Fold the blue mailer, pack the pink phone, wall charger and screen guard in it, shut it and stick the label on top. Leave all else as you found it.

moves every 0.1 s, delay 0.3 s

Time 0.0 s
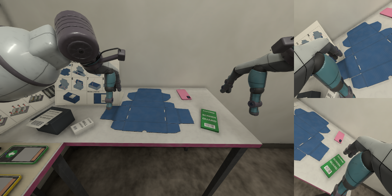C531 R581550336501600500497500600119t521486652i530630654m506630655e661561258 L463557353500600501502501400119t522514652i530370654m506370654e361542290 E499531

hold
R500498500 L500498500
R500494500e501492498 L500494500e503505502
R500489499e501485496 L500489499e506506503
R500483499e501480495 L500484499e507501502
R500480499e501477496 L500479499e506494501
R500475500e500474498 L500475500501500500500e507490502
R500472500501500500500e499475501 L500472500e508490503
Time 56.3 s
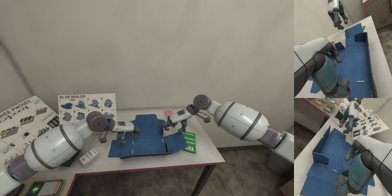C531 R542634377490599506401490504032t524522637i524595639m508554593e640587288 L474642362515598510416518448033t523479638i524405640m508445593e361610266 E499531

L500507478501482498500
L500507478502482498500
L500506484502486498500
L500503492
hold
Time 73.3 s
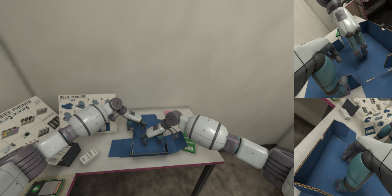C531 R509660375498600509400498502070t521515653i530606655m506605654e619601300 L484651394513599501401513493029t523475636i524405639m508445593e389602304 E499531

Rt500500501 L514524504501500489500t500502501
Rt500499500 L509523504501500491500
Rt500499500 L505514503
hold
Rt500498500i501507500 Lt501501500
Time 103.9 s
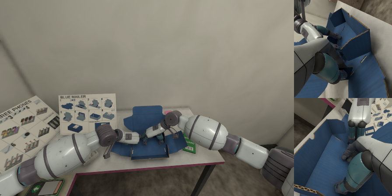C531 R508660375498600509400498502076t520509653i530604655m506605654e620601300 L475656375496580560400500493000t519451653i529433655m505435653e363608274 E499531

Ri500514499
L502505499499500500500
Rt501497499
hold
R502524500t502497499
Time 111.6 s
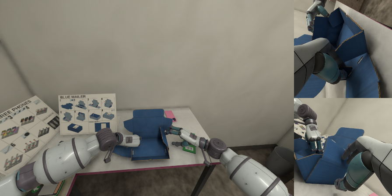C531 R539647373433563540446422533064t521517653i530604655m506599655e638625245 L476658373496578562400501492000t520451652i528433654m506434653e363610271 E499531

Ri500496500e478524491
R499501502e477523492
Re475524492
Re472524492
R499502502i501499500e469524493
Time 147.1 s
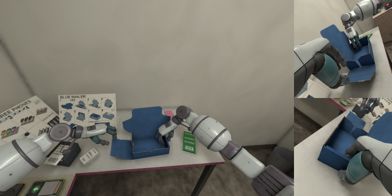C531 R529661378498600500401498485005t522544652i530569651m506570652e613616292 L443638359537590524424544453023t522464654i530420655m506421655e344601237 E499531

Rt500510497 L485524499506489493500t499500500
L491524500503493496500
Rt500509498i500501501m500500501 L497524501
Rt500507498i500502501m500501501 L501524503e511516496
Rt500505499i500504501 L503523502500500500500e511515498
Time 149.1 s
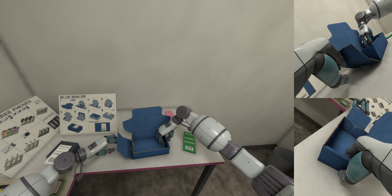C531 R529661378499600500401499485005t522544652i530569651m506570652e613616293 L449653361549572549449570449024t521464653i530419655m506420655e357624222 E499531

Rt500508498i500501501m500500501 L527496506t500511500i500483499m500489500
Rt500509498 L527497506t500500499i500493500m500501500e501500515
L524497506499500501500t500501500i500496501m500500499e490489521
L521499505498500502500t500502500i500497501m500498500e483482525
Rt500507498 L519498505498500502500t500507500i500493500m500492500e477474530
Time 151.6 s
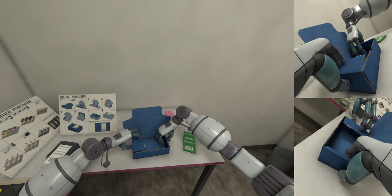C531 R530661378499600500401499485005t522543653i530568651m506570652e614616293 L478649366542584534434554448054t520479653i530403655m506406654e368629247 E499531

Rt500504499 L502504504496515505500t501495500m500503500
Rt500505499 L502503504496515506500t501495500i500502500m500503500
Rt500504499i500504502 L501503505496514507500
Rt500503499i500505502m500502502 L501503504496513508500t500495499i500502500m500503500
Rt500502499 L502503504496513508500
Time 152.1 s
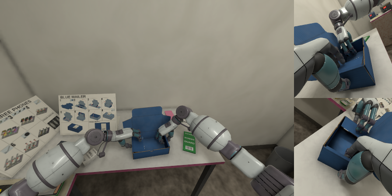C531 R529661378499600500401499485006t522543653i530568652m506570652e613616293 L479651366541589520419545462048t521476653i530406654m506409654e367623257 E499531

L502503503497512509500t500497500
L502504503497511511500t500496500i500502500m500502500
Rt500506499i500504502m500501502 L503504503497507513500m500502500
Rt500509498i500502501m500500501 L503504503496503515500
L503505502496501515500
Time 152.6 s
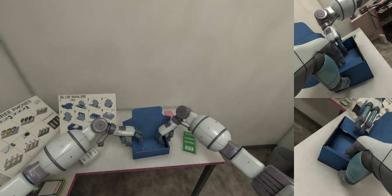C531 R529661378499600500401499485006t522543652i530568651m506570652e613616293 L479652366531595508407531480042t522472653i530408654m506411654e371619270 E499531

Rt500507498m500501501 L502505502497500515500
Rt500505498i500503501 L501504502498500511500
Rt500504499i500504502 L501502503499500506500
hold
Rt500507498i500502501 L500502502
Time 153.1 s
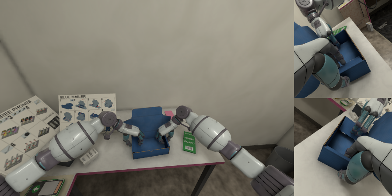C531 R529661378499600500401499485006t522543652i530569651m506570652e613616293 L479653366505600501402505483039t522470653i530410654m506412654e375612283 E499531

Rt500509498i500501501m500500501
Rt500508498 L499506502499500501500
L499511503499500502500
Rt500507498i500502501 L499515504499500503500
Rt500506498m500501501 L499515504499500504500
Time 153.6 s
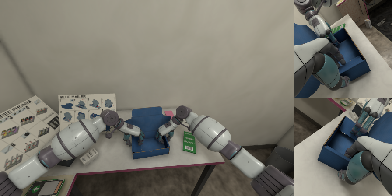C531 R529661378499600500401499485006t522544652i530569651m506570652e613616293 L479653366504600501402504483039t522470653i530410654m506412654e375612283 E499531

Rt500505499i500503502 L499514504499500504500
Lt500498500i500502500m500504500
hold
Lt500498500i500502500
R500502502500500500500 Lt500498500i500502500m500503500
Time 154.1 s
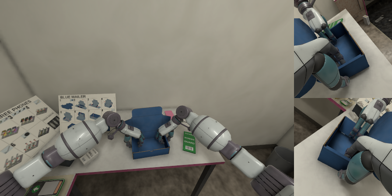C531 R529661378499600500401499485006t522544652i530569651m506570652e613616293 L478659367498600500401498483038t522469653i530410654m506412654e377613285 E499531

Lt500497500i500502500m500504500
Ri500501501m500499501 Li500502500
R500503500m500498500 Lt500496499i500503500m500503499
Rm500497500 Lt500494499i500504500m500504499
Rt500503499m500498500 L500502500t500493499m500505499
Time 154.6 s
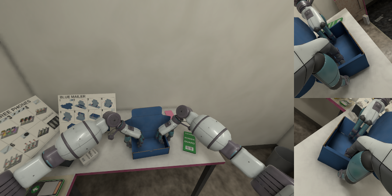C531 R529661378499600500401498485007t522544653i530571653m506572653e613616292 L478659367498600500401498483032t522467653i530413654m506415655e377613284 E499531

Rt500502499i500501500m500499500 L500505500499500501500t500493499i500503500m500505499
Rt500501500i500502501 L500508500499500503500t500492498i500504499m500506499
Rt500501500 L500508499t501491498i500504499
Rt500501500i500503501m500500501 L499506499t501490498i500504499m500505499
L497506499500499499500t501489498i500504499
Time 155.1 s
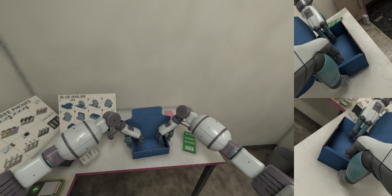C531 R529661378499600500401499485007t522543653i530570653m506571654e613616292 L477660367497600499401497483026t522464653i530418654m506418654e377613284 E499531

Rt499500500 L496506499t501488497m501505499
Rm500501500 L495506499500500498500i500505499m501506498
L496506499500500497500t501488497i500507499m501507498
L496506499
Ri500502501 Lt502487497i500508498m500509498
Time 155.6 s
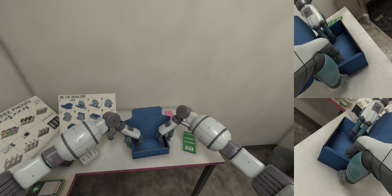C531 R529661378498600500401499485008t521543653i530572653m506571654e613616292 L477660367498600500402498483022t522461652i530419654m506419654e377613283 E499531

Li500509497
Lt502486496i500510497m500510497
hold
Ri500503501 Lt502485495i500511497
hold
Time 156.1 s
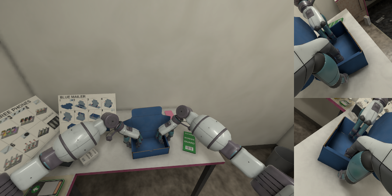C531 R529661378498600500401498485009t521543653i530572654m506572654e613616292 L476660367500600500402500483021t522460652i530419654m506419655e376613282 E499531

Lt502483495i500512497m501511497
hold
Lt503482494i499513496m500511496
Lt503481494
Lt503480493i499512496m500510496
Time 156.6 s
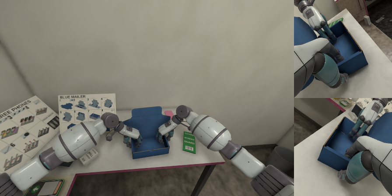C531 R529661378498600500401498485009t521543653i530572654m506572654e613616292 L476660367500600500402500483018t522459652i530421653m506421654e376613282 E499531

Ri500503501
Lt503480493i500510497m501508498
Lt503481493i500509497
Lt503481493i500509497m500506498
Lt503480493i500510497m500507498
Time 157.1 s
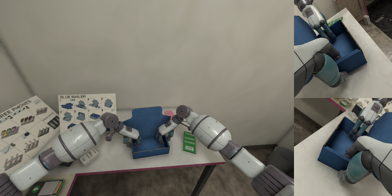C531 R530661378499600500401499485009t521542653i530571653m506572654e614616292 L475661367500600500402500482004t522453650i529428651m506428652e376613282 E499531

Lt503478492i500511496m500508497
Lt504477491i500512496m500509497
Lt504475490i500514495m501510496
hold
Lt504474489m501510496
Li500514494
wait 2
R500501500t501501500
R500499500t501499500i500505501m500502501
R499499500t500497500i500506501m500505501
R499497501t500496500m500506501
R500485501m500505500
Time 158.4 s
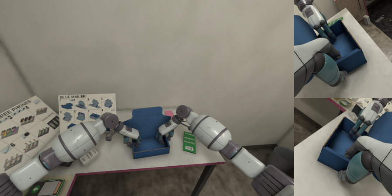C531 R530660378499600500401499485011t521541653i530573654m506572654e614616292 L475661367500600500402500482003t522452651i529429652m506429653e376613282 E499531

R501472501i500501500
R501465500
R500466499500500500500
R496470495503500501500
R492475488507499502500
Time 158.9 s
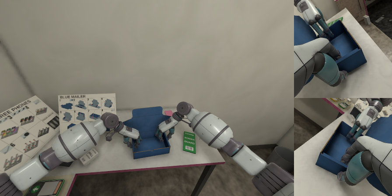C531 R529653378499600500401499485020t521538653i530578655m506578655e614614293 L476661367500600500402500482003t522452651i529429652m506428653e376613282 E499531

R486483479512499503500 L501504500500500500500
R481488473516499503500
R479491469518499504500
R478490469518498504500
R477492471517498504500
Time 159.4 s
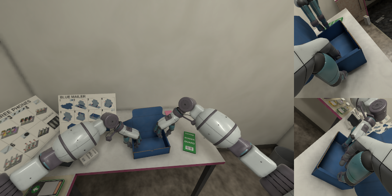C531 R525639372496599513401498484020t521538653i530578655m506578655e619612291 L476661367500600500402500482003t522452651i529429652m506428653e376613282 E499531

R473494473515499504500
R466498478509499503500
R458501484
R453504488
R451504489500500500500
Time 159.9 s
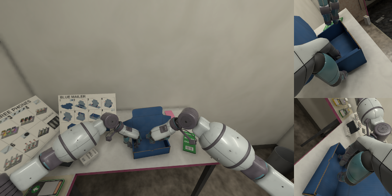C531 R512635358490590542402498482020t521538653i530578655m506578655e626618278 L476661367500600500402500482003t522452651i529429652m506428653e376613282 E499531

R451504488
R455503488
R472503492
hold
Lt503475490m500511495
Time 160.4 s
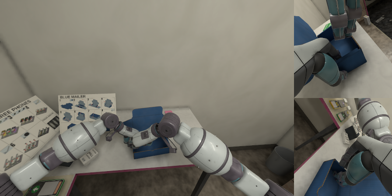C531 R488636351490590543402498481020t521538653i530578655m506578655e611625284 L476661367500600500402500483003t522452650i529429652m506428653e376613282 E499531

R501500501
R498501501
R489504503
R481508505500499501500
R479511506
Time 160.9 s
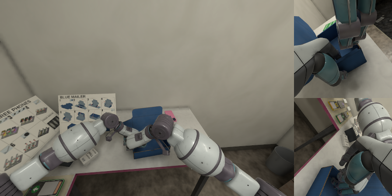C531 R483636350489590542402497481020t521538653i530578655m506579655e606627286 L476661367500600500402500483003t522452651i529429652m506428653e376613282 E499531

R482513505
R489513503501499500500
R495512502
R500511501
R501510500
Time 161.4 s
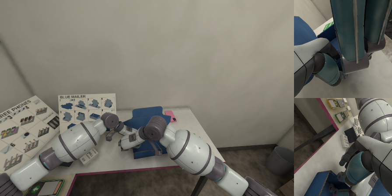C531 R475641352488590542402497480020t521538653i530578655m506579655e599630288 L476661367500600500402500483003t522452651i529428652m506428653e376613282 E499531

R500509500
Rt503500500
Rt504500500
Rt505501500
Rt506501500
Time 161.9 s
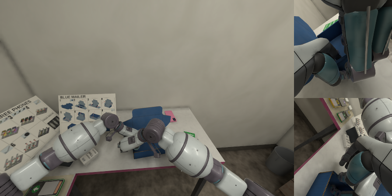C531 R474644352488589544402497479020t518537653i530578655m506579655e599631288 L476661367500600500402500483003t522452651i529428652m506428653e376614283 E499531

R501510502
R501514501t507501501
R502519501
R502523501t509500501
R502523502t511500501
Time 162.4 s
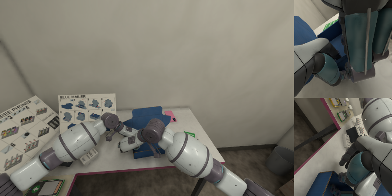C531 R474644352489589544402498480020t518538652i530578655m506579655e599631287 L476661367500600500402500482003t522452651i529428652m506428653e376614283 E499531

Rt514499502 Lt503477490m501513493
R500520504t517497503
Rt518497503
Rt520496503 L500502503
Rt522496502
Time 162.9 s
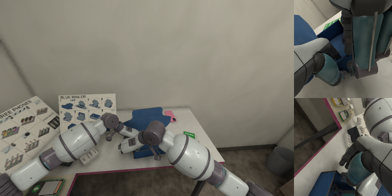C531 R475646352489588546402499480017t514541651i530578655m506579655e599631287 L475661368500600500402500482003t522451650i529428653m505428654e376614283 E499531

Rt523495502
Rt524495502
Rt525495502
R500521503t526495502
Rt527495501
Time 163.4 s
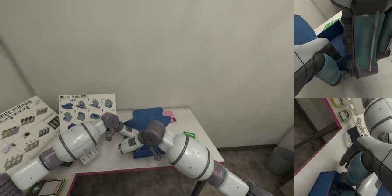C531 R475645352490588546402499480018t515540652i530578655m506579655e599631287 L475661368500600500402500483003t522451650i529427653m506427654e376614283 E499531

Rt528495501
Rt529495501
Rt529495501 Lt502485495i500511496m501509496
Rt529495501 Lt500496499i500503499m500502499
Rt530495501 Lt500501500i500499500m500499500
hold
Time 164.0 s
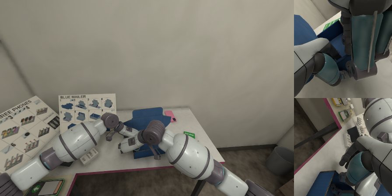C531 R475645352490588546402499479019t517539652i530578655m506579655e599631287 L475661368500600500402500483003t522451650i529427653m506427654e376614283 E499531

Lt500500499i500499500m500499500
L499502503t500500499i500499500
Lt500502500i500498500m500497500
Rt528494501 Li500498500
hold
Lt500504501i500498500m500498500
Rt527494501 Lt500506502i500498501m500498500
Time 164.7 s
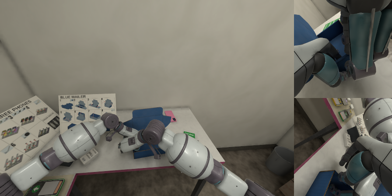C531 R475645352490588546402499479019t519539653i530578655m506579655e599631287 L475661368500600500402500482010t522454650i529424653m506424654e376614283 E499531

Lt500506502
Lt500505502
hold
hold
Rt526494501 Lt500501500
hold
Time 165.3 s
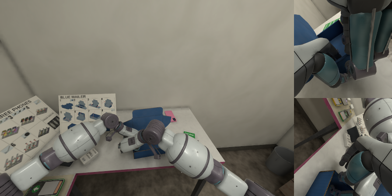C531 R475645352490588546402499479019t519539653i530578655m506579655e599631287 L475661368500600500402500482020t521462653i530421654m506421654e376614283 E499531

L499502503
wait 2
R501525501
R501527501t525494501
R501529502
R500531502
L500502503
hold
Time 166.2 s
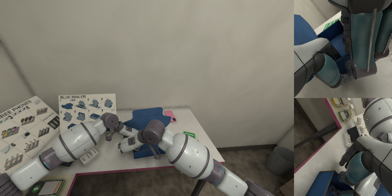C531 R475645352490588546402499479020t518538653i530578655m506579655e599631288 L475661368500600500402500482022t521463653i530421654m506421654e376614283 E499531

hold
hold
R502516502t527495502
R503503501
R507490501495500504500t524497501
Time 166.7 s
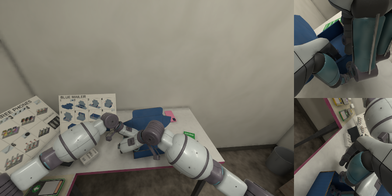C531 R474645352490588547402500480020t517537652i530578655m506579655e599631288 L475661368500600500402500482022t521463653i530421654m506421654e376614283 E499531

R515484499t518497500 L500498501
R528484501497501503500t510500499 L501486497
R540487504t493502500 L502472496
R546493506498501501500t484503500 L501466497
R548496507498502500500t483503500 L501467498t500502500i500497500m500498500
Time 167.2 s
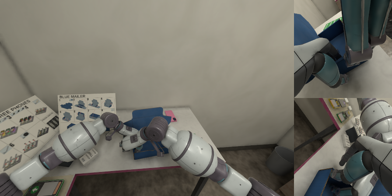C531 R479640351488590543402497479025t543533654i530578655m506579655e602629287 L475660367500600500402500482022t521463653i530421654m506421654e376613281 E499531

R547496507498502500500t485503499 L497470496499497500500t500506500i500494500m500494500
R547495507497502500500t491500499i500502500m500501500 L493472492500494499500t500509500i500491500m500491500
R545495509495504501500t495496499i500505500m500505500 L487478485501488499500t500511500i500489500m500489500
R544496512494507501500t499492500i500508500m500508500 L484481481502484499500t500511500i500489500m500489500
R542498514491511501500t500490500i500510500m500510500 L481484479503481499500t500511500i500489500m500489500
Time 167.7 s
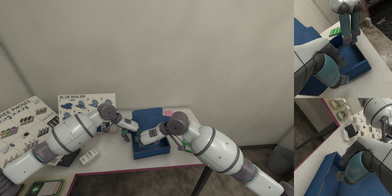C531 R502635354488590541402495482021t524537654i530578655m506579655e619622280 L475642366500600501402500480029t521467653i530417654m506417654e373608284 E499531

R542498516489514500500t500489500i500511500m500511500 L482485480503482499500t500512500i500489500m500489500
R541498517488515500500t500488500i500511500m500511500 L488491487502489499500i500492500m500491500
R542498518488515501500t500488500i500511500m500511500 L496498495500496500500m500495500
R542499518488514501500t500489500i500510500m500510500 L500502500
R540499518490514501500i500507500
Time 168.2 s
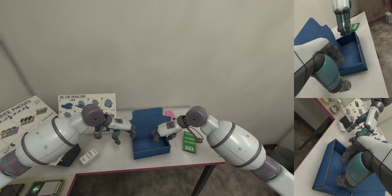C531 R525633361492595529400492500045t521525653i530591655m506591655e631615275 L467632357501600506412504453063t521484653i530400654m506400654e360604272 E499531

R525500511494509500500
R509500503497504500500
hold
hold
hold
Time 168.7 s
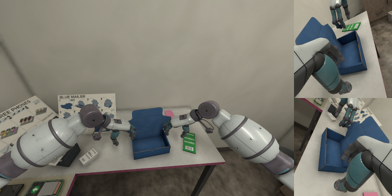C531 R542632368495599514403492522069t521513653i530603655m506603655e637609272 L466632356501600505412503452069t521487653i530398654m505397654e359603270 E499531

hold
R501502499 L501501499
L500501498
hold
hold
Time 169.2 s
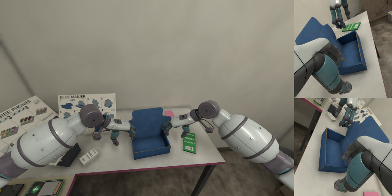C531 R542632367495599514403492522070t521513653i530603655m506603655e637609273 L466632356501600505412503452069t521487653i530398654m505397654e359603270 E499531

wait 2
R500501499 B500499501
R500500498 L500500499 B501498502
R500500497 B501496503
R500500497500501500500 L499500499500501500500 B502495504
R499501496 L499501499 B503493505
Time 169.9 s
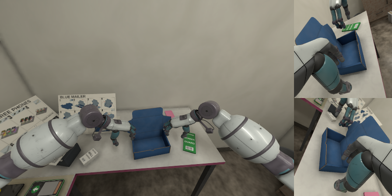C531 R542632367495599514403492522070t521513653i530603655m506603655e638609272 L466632356501600505412503452069t521487653i530398654m505397654e359603270 E499531

R499501495500501500500 L499500498500501500500 B503492506
R498501494500502500500 L499501498500502500500 B503490508
R499501493 L498501498500502500500 B504489509
R499500492500502500500 L498500497500502500500 B505487510
R499501492500502500500 L498500498500502500500 B505487510
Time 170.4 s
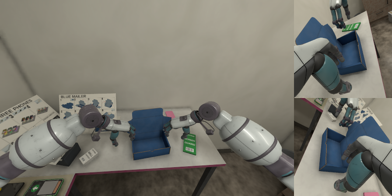C531 R542632365496599514403492524070t521513653i530603655m506603655e638609271 L466632355501600505412503453069t521487653i530398654m505397654e358603270 E499531

R498501492500502500500 L498501498500502500500 B505486511
R498500491500502500500 L497501497500502500500 B506485512
R497500490500503500500 L496501496500503500500 B506484512
R498500490500503500500 L497500497499503500500 B506484512
R497501490500502500500 L497501497499503500500 B506484513
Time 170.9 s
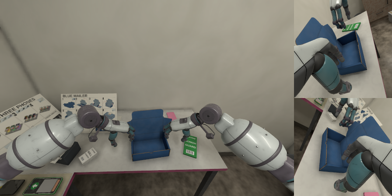C531 R541632361496599515404492527070t521513653i530603655m506603655e640609267 L465632354501600506410504457069t521487653i530398654m505397654e357602269 E499531

R497500491500502500500 L497500497500502500500 B506484513
R496500490500503500500 L496501497500502500500 B506484513
R497500490500503500500 L496500497500503500500 B506484513
R498500490500502500500 L497500497 B506484513
R498500491500502501500 L498500498500502500500 B506484512
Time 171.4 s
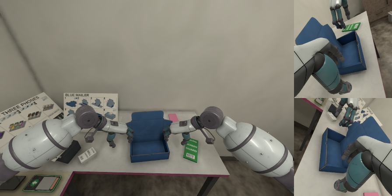C531 R539632355497599515406492532070t521513653i530603655m506603655e642609264 L463632352502600506408504461069t521487653i530398654m505397654e355601267 E499531

R497500492500502501500 L497500498500502500500 B505485511
R497500492500502500500 L497500498500503500500 B505486511
R497500492500502500500 L497500498 B505488510
R496500493500502500500 L497500498500502500500 B504489509
R497501495500502500500 L497501498 B504490508
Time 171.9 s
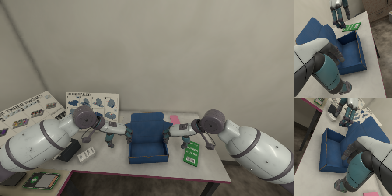C531 R538632351497599515407492536070t521513653i530603655m506603655e643610261 L461632351502600506406504465069t521487653i530398654m505397654e354600266 E499531

R498500495 L497501498500501500500 B503490508
R499499495500501500500 L498500499500501500500 B503492506
R499500496 B502494505
R498500497500501500500 L499499499499501500500 B502495503
R498500498 B501496503
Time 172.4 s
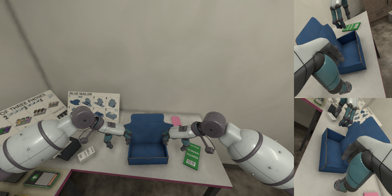C531 R537632348498599515408492538070t521513653i530603655m506603655e644610260 L460632350502600506405504468069t521487653i530398654m505397654e353600265 E499531

hold
hold
hold
hold
hold
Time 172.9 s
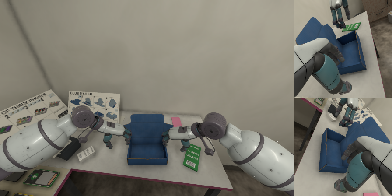C531 R536632347498599515408492539070t521513653i530603655m506603655e644610259 L460632349502600505405503469069t521487653i530398654m505397654e353600265 E499531

hold
hold
E499511
E497534
E496557
E495564
